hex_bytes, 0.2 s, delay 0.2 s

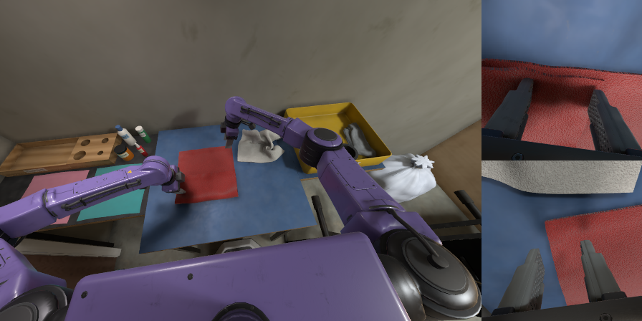R -64 616 492, -23 97 -4, 16 0 -99, 41. L -259 646 285, 5 97 22, -16 -21 97, 61. Base. Head -8 58. Camera 673, 0 85 53, 100 0 0

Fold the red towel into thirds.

8008008008008008008FD7FA91077980080080064A800800800800800
